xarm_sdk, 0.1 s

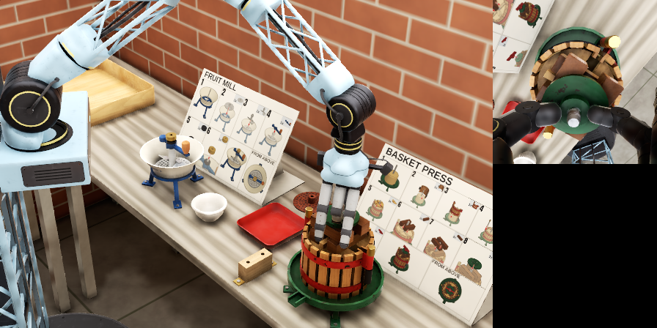R 745 -282 253, 1 3 -100, -50 -87 -3, 30, tips 0 -28 158, 30 108 170, 0 25 160, -30 94 176. Base. Camera 278 -1556 1218, 16 83 -53, 98 -18 0
arm.set_servo_cartesian([745.1, -282.4, 252.8, -178.2, 0.3, -29.7])
arm.set_gripper_position(167)
arm.move_thumb(0.0, -28.1, 157.7)
arm.move_index(30.3, 108.2, 170.2)
arm.move_middle(0.0, 25.1, 160.5)
arm.move_ring(-30.3, 93.9, 176.2)
base.move(0.0, 0.0, 0.0)

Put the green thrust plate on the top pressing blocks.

arm.set_servo_cartesian([744.2, -282.2, 247.7, -178.4, 0.2, -29.7])
arm.set_gripper_position(86)
arm.move_thumb(0.0, -12.7, 149.9)
arm.move_index(30.3, 108.4, 170.3)
arm.move_middle(0.0, 2.9, 148.7)
arm.move_ring(-30.3, 94.0, 176.1)
